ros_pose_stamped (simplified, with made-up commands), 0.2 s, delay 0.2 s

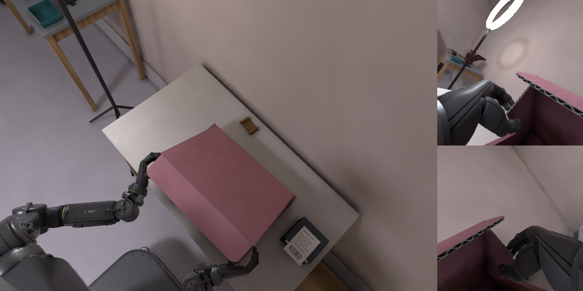R 496 -178 173, 96 26 -12, 28 -94 21, 24, tips 12 21 104, 17 58 105, 4 58 105, -10 59 102, -23 60 91. L 494 224 175, 96 -25 -13, -27 -94 -22, 25, tips 12 -21 104, 18 -58 105, 3 -58 105, -10 -58 102, -23 -60 92. Base. Camera 339 -122 1140, 32 24 -92, 71 -70 6
right_pose: {position: {x: 0.4963, y: -0.1776, z: 0.1734}, orientation: {x: -0.728, y: -0.176, z: -0.663, w: 0.017}}
right_gripper: {position: 0.0244}
right_thumb: {thumb_x: 0.0125, thumb_y: 0.0210, thumb_z: 0.1042}
right_index: {index_x: 0.0174, index_y: 0.0579, index_z: 0.1051}
right_middle: {middle_x: 0.0035, middle_y: 0.0581, middle_z: 0.1051}
right_ring: {ring_x: -0.0104, ring_y: 0.0585, ring_z: 0.1022}
right_little: {little_x: -0.0230, little_y: 0.0602, little_z: 0.0912}
left_pose: {position: {x: 0.4935, y: 0.2241, z: 0.1747}, orientation: {x: 0.732, y: -0.177, z: 0.658, w: 0.009}}
left_gripper: {position: 0.0251}
left_thumb: {thumb_x: 0.0123, thumb_y: -0.0206, thumb_z: 0.1042}
left_index: {index_x: 0.0175, index_y: -0.0584, index_z: 0.1051}
left_middle: {middle_x: 0.0034, middle_y: -0.0582, middle_z: 0.1050}
left_ring: {ring_x: -0.0102, ring_y: -0.0582, ring_z: 0.1019}
left_little: {little_x: -0.0229, little_y: -0.0604, little_z: 0.0917}
base: {forward: 0.0000, left: 0.0000, turn_left: 0.000}

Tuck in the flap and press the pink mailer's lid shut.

right_pose: {position: {x: 0.4745, y: -0.1789, z: 0.1686}, orientation: {x: -0.738, y: -0.195, z: -0.628, w: 0.151}}
right_gripper: {position: 0.0319}
right_thumb: {thumb_x: 0.0126, thumb_y: 0.0181, thumb_z: 0.1042}
right_index: {index_x: 0.0174, index_y: 0.0616, index_z: 0.1052}
right_middle: {middle_x: 0.0035, middle_y: 0.0618, middle_z: 0.1051}
right_ring: {ring_x: -0.0104, ring_y: 0.0622, ring_z: 0.1022}
right_little: {little_x: -0.0230, little_y: 0.0638, little_z: 0.0912}
left_pose: {position: {x: 0.4715, y: 0.2245, z: 0.1702}, orientation: {x: 0.741, y: -0.195, z: 0.627, w: 0.142}}
left_gripper: {position: 0.0322}
left_thumb: {thumb_x: 0.0123, thumb_y: -0.0170, thumb_z: 0.1042}
left_index: {index_x: 0.0177, index_y: -0.0621, index_z: 0.1051}
left_middle: {middle_x: 0.0034, middle_y: -0.0618, middle_z: 0.1050}
left_ring: {ring_x: -0.0103, ring_y: -0.0619, ring_z: 0.1019}
left_little: {little_x: -0.0229, little_y: -0.0641, little_z: 0.0917}
